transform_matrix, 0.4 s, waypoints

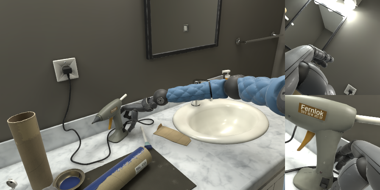R 601 -558 49, 40 26 -88, 89 -36 29, 54, tips 17 11 124, 27 82 125, 6 82 125, -13 41 67. L 489 102 402, 8 -100 -3, -90 -6 -43, 96, tips 17 13 122, 29 -106 124, 6 -107 125, -18 -107 121. Camera 325 196 515, 22 -90 -37, -98 -21 -5
right matrix: 0.237 0.887 0.396 0.601 0.898 -0.356 0.259 -0.558 0.371 0.294 -0.881 0.049; gripper: 0.054; thumb: 0.017 0.011 0.124; index: 0.027 0.082 0.125; middle: 0.006 0.082 0.125; ring: -0.013 0.041 0.067
left matrix: -0.427 -0.901 0.080 0.489 -0.064 -0.058 -0.996 0.102 0.902 -0.431 -0.033 0.402; gripper: 0.096; thumb: 0.017 0.013 0.122; index: 0.029 -0.106 0.124; middle: 0.006 -0.107 0.125; ring: -0.018 -0.107 0.121

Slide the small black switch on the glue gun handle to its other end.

right matrix: 0.239 0.886 0.398 0.608 0.897 -0.358 0.258 -0.551 0.371 0.295 -0.881 0.033; gripper: 0.055
left matrix: -0.428 -0.900 0.079 0.489 -0.063 -0.058 -0.996 0.102 0.902 -0.431 -0.032 0.402
